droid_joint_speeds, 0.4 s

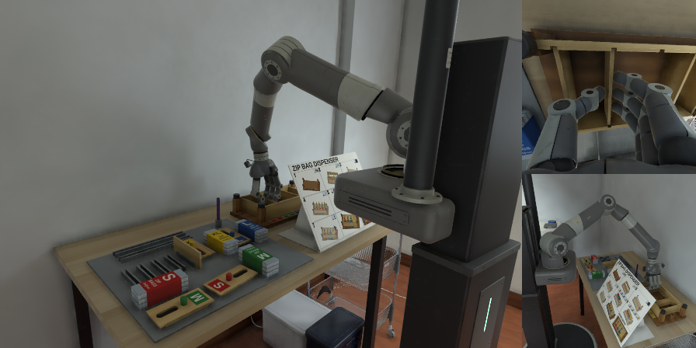R joints -34 59 -41 91 22 51 50, 663 14 74, 3 -17 -98, 15 -97 18, 9, tips 0 -17 176, 30 15 178, 0 15 179, -30 16 178. Torso joints 764. Base. Camera -404 749 493, 81 -54 -24, -55 -84 2

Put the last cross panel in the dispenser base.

[0.00, 0.00, 0.00, 0.00, 0.00, 0.00, 0.00, 0.91, 0.000, 0.000, 0.000, 0.000, 0.002, 0.000, 0.000, 0.002, -0.001, 0.000, 0.000, 0.000, 0.000, 0.000, 0.000, 0.000]
